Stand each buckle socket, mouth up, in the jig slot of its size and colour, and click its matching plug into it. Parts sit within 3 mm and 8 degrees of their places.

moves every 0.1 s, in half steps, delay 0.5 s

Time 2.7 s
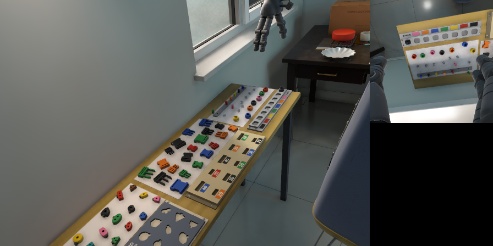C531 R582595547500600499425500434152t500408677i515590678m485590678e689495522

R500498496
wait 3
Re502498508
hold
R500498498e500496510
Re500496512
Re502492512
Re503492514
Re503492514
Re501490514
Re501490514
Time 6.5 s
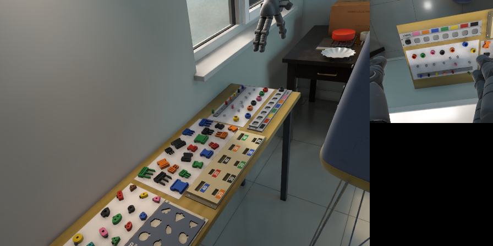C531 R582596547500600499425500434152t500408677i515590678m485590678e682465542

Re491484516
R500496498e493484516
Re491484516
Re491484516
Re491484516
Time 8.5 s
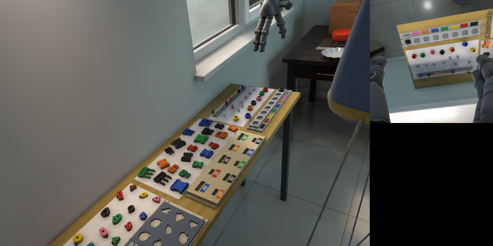C531 R582596547500600499425500434152t500408677i515590678m485590678e670445554

hold
hold
R502496498
R502496500 B499501501
R504498502 B498502501
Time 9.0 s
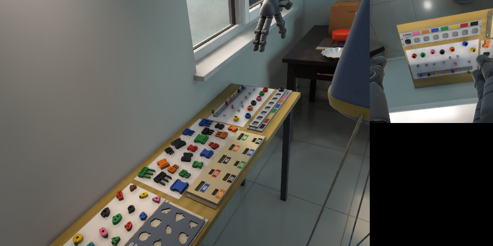C531 R582595547500600499425500434152t500408677i515590678m485590678e670445555

R504496504 B498503501
R504496506 B498503502
R506496506 B497504502
R508498508500502500500 B497504502
R508496510 B496505503
R509496514 B496505503
R511496514502502500500 B495506503
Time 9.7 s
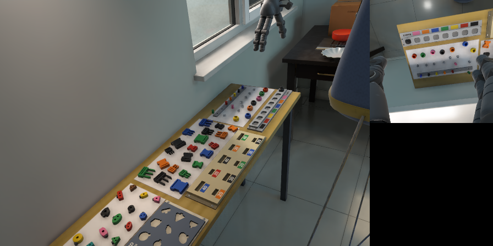C531 R582595548500600499425499433152t500408677i515590678m485590678e670445554

R511496516 B495507503
R513496516 B495507504
R513496518 B494507504
R515498519500502500500 B493508505
R517496519 B493509505
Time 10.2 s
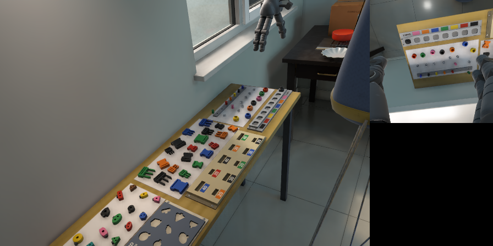C531 R582595548500600499425499434152t500408677i515590678m485590678e671445551

R515496521500502500500 B493509505
R515496523 B493509505
R517498523500502498500 B492510505
R519498525502504498500 B492510506
R519496527502504500500 B492511506
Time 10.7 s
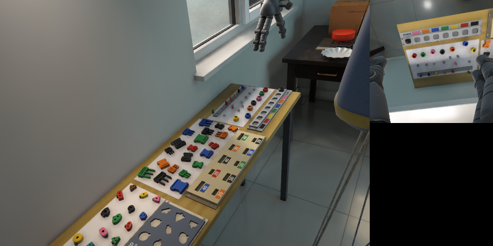C531 R582595548500600499425499433152t500408677i515590678m485590678e672446546

R519494527 B491511506
R521496527500502500500e524516503 B491511506
R521496529 B491512507
R521498531500504500500 B491512507
R521498531 B490512507
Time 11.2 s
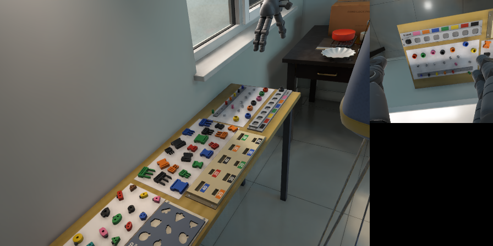C531 R582595548500600500425500434152t500408677i515590678m485590678e671447541

R523496531502504500500 B490513507
R523496531 B490513507
R523496531502502500500 B490513507
R523496535 B489513507
R523496535500504500500 B489514507
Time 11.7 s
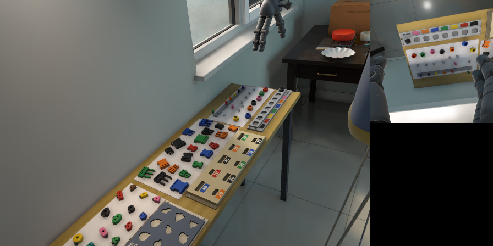C531 R582595548500600499425499434152t500408677i515590678m485590678e672449534

R523496535 B489514507
R525496533500504500500 B489513507
R525496533 B489513508
R525498535502502498500 B490514508
R523496535502504498500e508516504 B490514508
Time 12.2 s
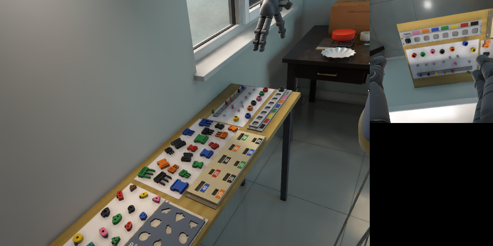C531 R582595548500600499426499433152t500408677i515590678m485590678e672450526

R521496535e514518503 B489514507
R525496535500504500500e514512501 B489514507
R527496533 B489514508
R525496533502502500500 B489513508
R523496535502502500500 B489513507
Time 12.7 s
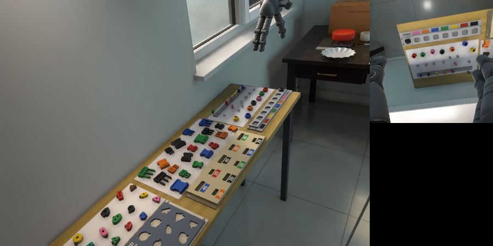C531 R582595548500600499425500433152t500408677i515590678m485590678e670451517

R523496535502504500500 B490513507
R523496533 B490513507
R523496533500502500500 B490513507
R523496531500504500500 B490513507
R523496529 B490513507
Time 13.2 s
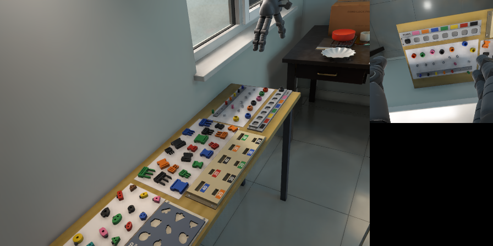C531 R582595548500600499426500433152t500408677i515590678m485590678e669454509

R521496529502502500500 B490512507
R521496529502502500500 B491512507
R521498529500504500500 B491511506
R519498527 B491511506
R521496527 B491511506
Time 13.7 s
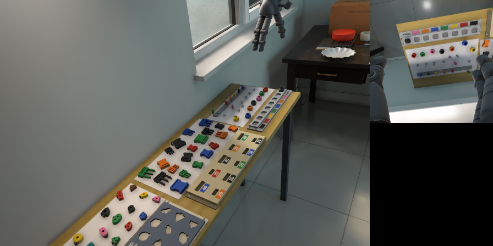C531 R581595548500600499425499434152t500408677i515590678m485590678e666455501

R519494525502502500500 B492511506
R517494523 B492510506
R517496523502502498500 B493509505
R517498521500502498500 B493509505
R517498521500502500500 B493509505
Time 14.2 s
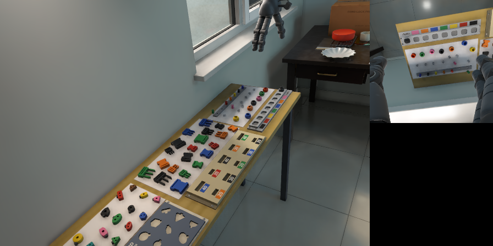C531 R581596548500600499426499433152t500408677i515590678m485590678e663456495

R515496519 B493508504
R515494515502502500500 B494508504
R515494515 B495507504
R513496516500502500500 B495506504
R511498514500502500500 B495506503
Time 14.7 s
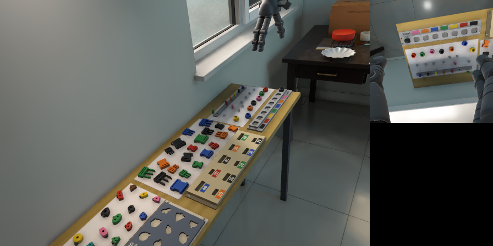C531 R581596548500600499426500433152t500408677i515590678m485590678e659456489

R510498512e494516506 B495506503
R508494510 B496505503
R508494508 B497504503
R508496508500502500500 B497504502
R506498506 B497503501
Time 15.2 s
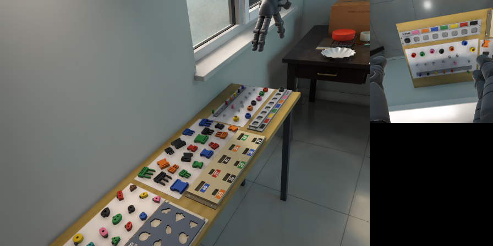C531 R581595548500600499426500433152t500408677i515590678m485590678e657457485

R504496504 B498503501
R504496502
B499501501
R502496498
hold
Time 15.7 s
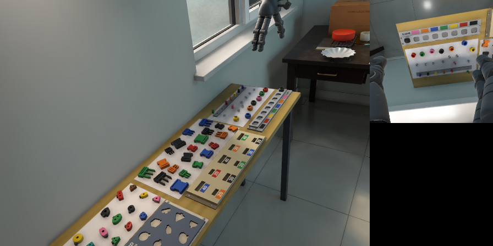C531 R581595548500600499425500433152t500408677i515590678m485590678e655458482

R502496496
hold
hold
hold
hold
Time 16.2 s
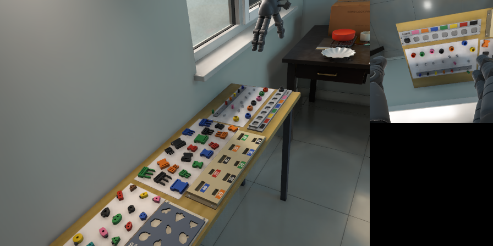C531 R581595548500600499426500433152t500408677i515590678m485590678e655459481

R502496496
R504494498
R506494498
R508492498
R512492498502502500500
R512490498
R514490497500502500500
R516490497500502500500
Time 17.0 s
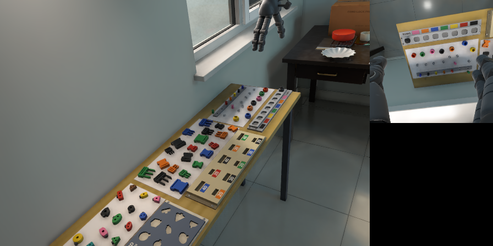C531 R581595548500600499426500433152t500408677i515590678m485590678e655459481

R520490497502504498500e502496498
R522490499
R522488499500502500500
R526490497500504500500
R528488497502504500500
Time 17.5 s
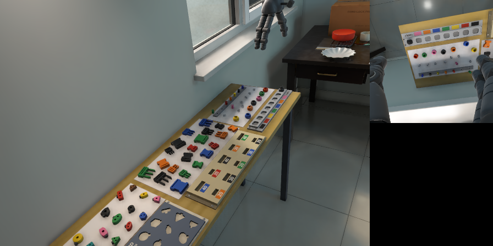C531 R584594549500600500425500434152t500408677i515590678m485590678e658459480

R528488495502504500500e510498498
R528488495
R528490495500504498500
R532490495500506498500
R532490495
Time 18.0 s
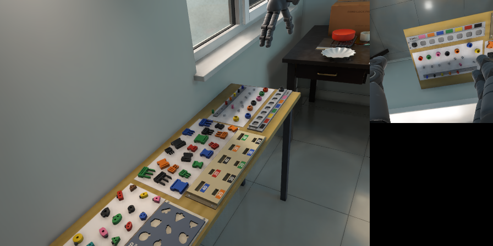C531 R590592549501600501423501437152t500408677i515590678m485590678e663458479

R534492493502504500500e520502495
R534492491502506500500e520502495
R534494489e520506495
R534496487500504500500e520508495
R532496487500504500500
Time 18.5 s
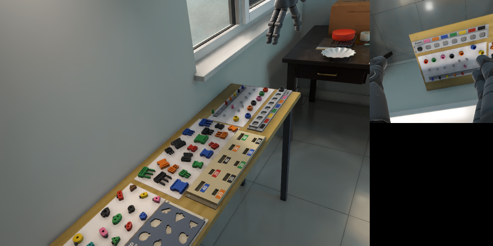C531 R598590549501600501420502440152t500408677i515590678m485590678e669457477

R532496487498504500500
R531500485498506500500
R531502483
R529502481500504500500e520510495
R529504479498504500500
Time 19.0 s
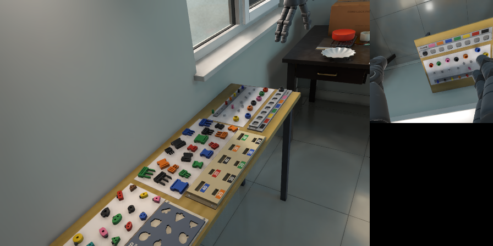C531 R607590547501600502418502443152t500408677i515590678m485590678e679458475

R525506477498504500500
R523508477498504500500
R523510475498504500500
R519512473498502500500
R517512473498502502500e522528497
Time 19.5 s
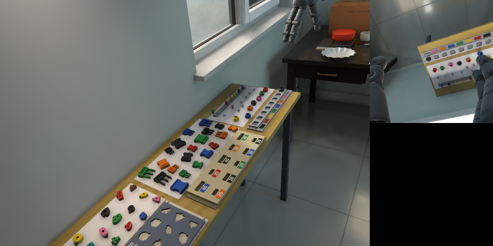C531 R615591544500600501416501446152t500408677i515590678m485590678e688461472

R513512471496502502500e524534497
R511514470496502502500e520536499
R509514470e516532499
R505516468496500500500e516536499
R501518468496500502500e518542499
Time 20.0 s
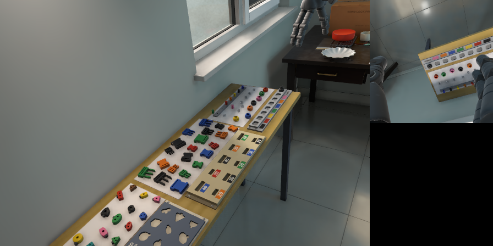C531 R621595538499600499414499449152t500408677i515590678m485590678e695465470

R499516468e516542499
R497516466496500502500e512544502
R493518466e512546502
R491518466496498502500e512548502
R487518466e506546504
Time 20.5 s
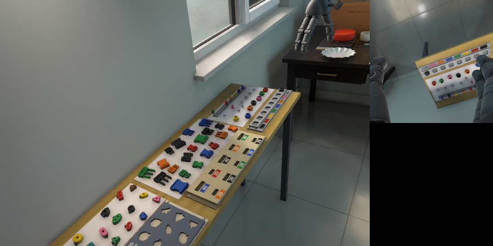C531 R623600530498600496413496450152t500408677i515590678m485590678e702471468

R483514467496498502500e506548504
R481514465496496502500e504548504
R479514467498496502500e502544504
R477514467498496502500e500542504
R475512467496496502500e496542506
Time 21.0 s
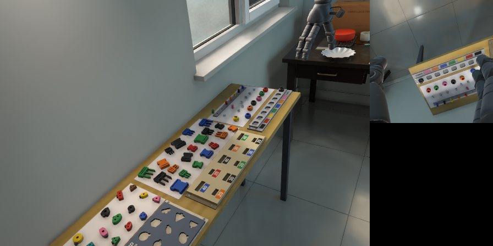C531 R621605522496600493414493450152t500408677i515590678m485590678e707480467

R475512467496496502500e496542506
R471510467498494502500e496536506
R471508467498494502500e492538508
R471508467498494502500e490538508
R469504471500494502500
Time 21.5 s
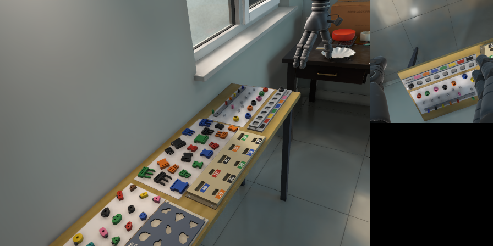C531 R615610514494599490416490447152t500408677i515590678m485590678e708489468

R469506471500494502500
R467504471498494502500
R469502471498494502500
R469500471500494502500
R469500473500494502500
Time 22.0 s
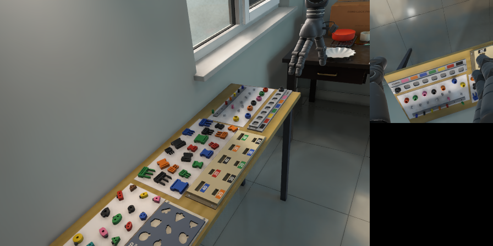C531 R607613506493599488419487443152t500408677i515590678m485590678e707498469

R471498475500494500500e482520511
R471498475500494500500e480516511
R467496473500492502500e480514511
R465496471500492502500e480520509
R469492477502492502500e482514509
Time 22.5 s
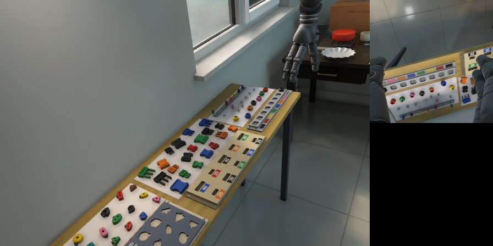C531 R598615498492599487423486438152t500408677i515590678m485590678e703505471

R475496479502494500500e482510509
R475494481500494500500
R477492481500494502500
R477494481500494502500
R479492483502494500500
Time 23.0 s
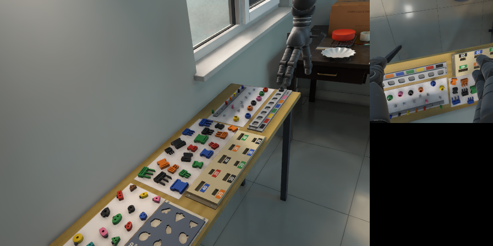C531 R590615492492599486427485434152t500408677i515590678m485590678e699509473

R479492485502496500500e486502507
R481492487502496502500
R483492487
R485494487500496500500
R488494488500496500500
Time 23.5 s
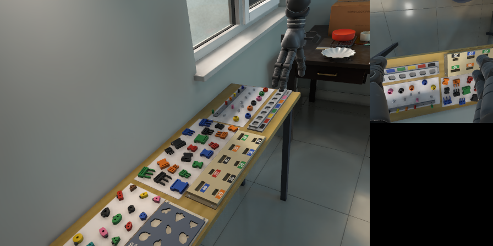C531 R584614488492599487431485429152t500408677i515590678m485590678e695512475

R490494488502496500500
R490494490
R492494490502498500500
R492494492500498500500e496498502
R494494494500498500500e496496502
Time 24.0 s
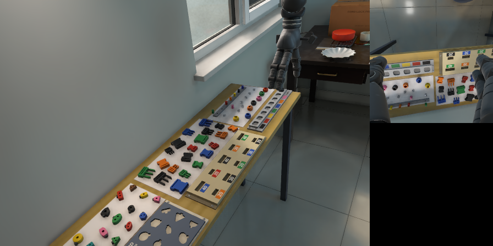C531 R579613485492599488434485427152t500408677i515590678m485590678e691513476

R496494494e496496502
R498496494
hold
hold
hold
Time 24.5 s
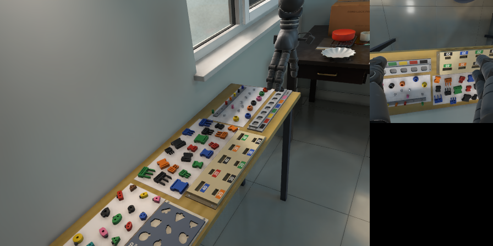C531 R576612484492599488435486425152t500408677i515590678m485590678e689514477

hold
R500496496
R500494494
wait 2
R486488491502498500500
R469480483
R461480479502498498500e461498516
R465486481e463486515
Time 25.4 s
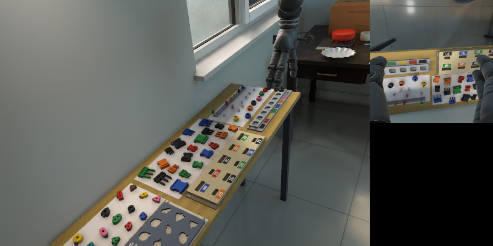C531 R576612483492599488436486425152t500408677i515590678m485590678e688514478

R463486481e461484516
R465488481502498498500e464488513
R467488481e460488514
R461488479502498498500e458488514
R439492472502498496500e427486521
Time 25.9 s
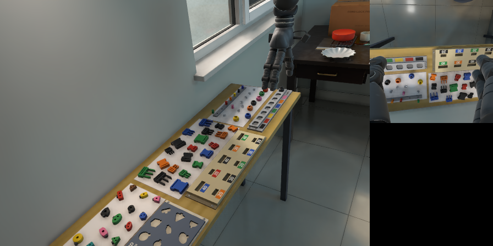C531 R571609481493599489436487424152t500408677i515590678m485590678e683515479

R414494461502496494500e401488524
R396496454504496494500e381486523
R388498448504496494500e367478519
R388496448504496494500e364478511
R394494450504496496500e368474505
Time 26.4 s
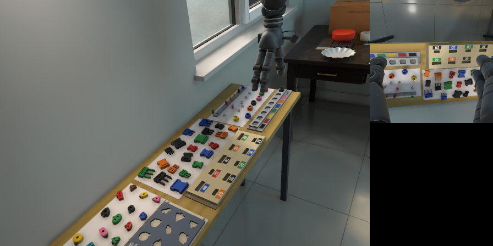C531 R561607476495599491437489423152t500408677i515590678m485590678e672511483

R396494448504496496500
R398498450504496494500e361436489
R408494457504496496500e373410481
R429494471e403426480
R461494481502498498500e445460486
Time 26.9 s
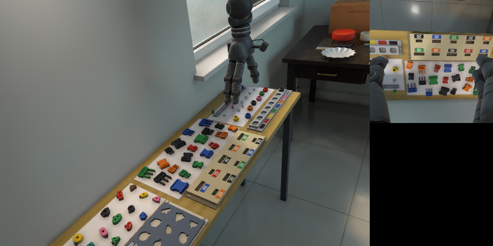C531 R534607465501600493439495421152t500408677i515590678m485590678e638506488

R490496492e482484495
R502498496
hold
hold
R496508504500488500500t500507500i500493500m500493500e494490498
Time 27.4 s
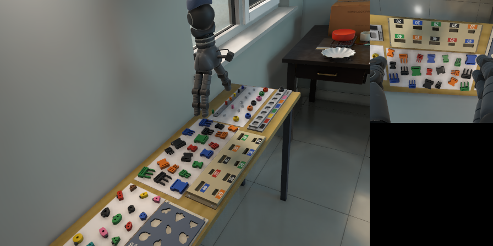C531 R509607454506600496442500419152t500408677i515590678m485590678e604490485

R493522514502472500500t500512500i500488500m500488500e484480495
R487542533504450500500t500511500i500489500m500489500e470492491
R484562547506430498500t500509499i500490499m500490499e458512490
R482576555506422496500t500507500i500489500m500489500e456520490
R482582555506422496500t500506500i500489500m500489500e456538490
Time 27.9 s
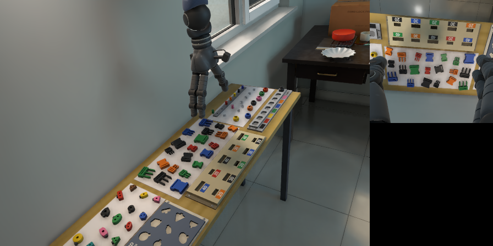C531 R508606453506600496442500418152t500408677i515590678m485590678e601487484

R484586555506420494500t500506500i500488500m500488500
R484590553506418492500t500507500i500489500m500489500
R480592557506416492500t500507500i500489500m500489500
R480594559506414490500t500508500i500488500m500488500e435540474
R480592559503414486500t500509500i500488500m500488500e427538469
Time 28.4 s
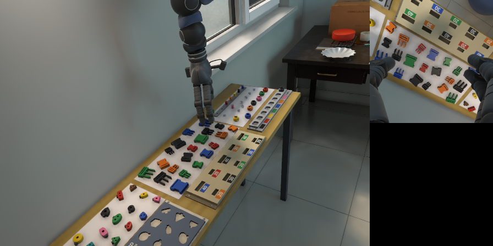C531 R504620463508600502490503401126t500424677i515572678m485572678e592486481

R480582557503416486500t500509500i500488500m500488500e429536467
R484566549503426486500t500509500i500488500m500488500
R489542534504448490500t500509500i500488500m500488500e467542481
R495524516504470496500t500509500i500495500m500495500e492546496
R500510506502486500500t500511500i500495500m500495500
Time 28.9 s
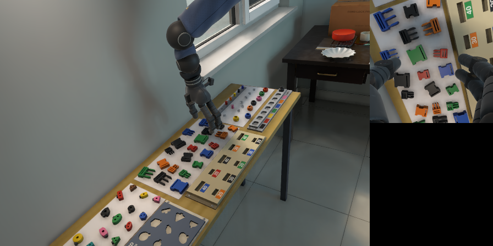C531 R499646480511599513563503422098t500435677i515555678m485555678e577496476

Rt500512500
R500494498t500503500i500499500m500499500
Rt500504499i500496499m500496499
R500500498i500499500m500499500
R502508500502502498500t500507499i500496499m500496499e492528494
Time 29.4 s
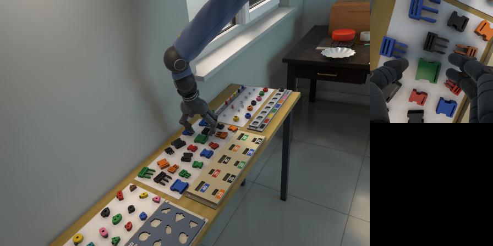C531 R495662492513597521595494468067t500449677i515538678m485538678e566505470

R502514500504502498500t500501500i500501500m500501500e496534494
R504516498t500501500i500499500m500499500e502536498
R502510498t500501500i500502500m500502500e504534500
R502506498e504532500
R500502498e502522498
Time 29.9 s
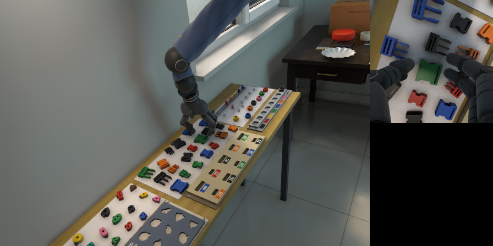C531 R494663492512597522595495471053t500459676i515534678m485534678e566505470

Re500518498
hold
hold
hold
R502498496
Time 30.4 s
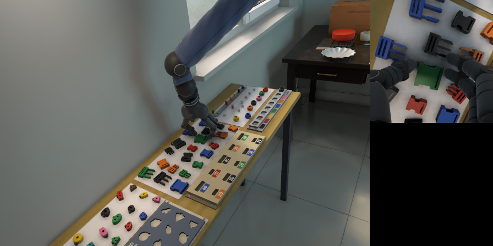C531 R495667493513596523595494469050t500462676i515535678m485535678e567512471

Re500516498
R500498498
hold
hold
hold
R502498498t500500501e500516498
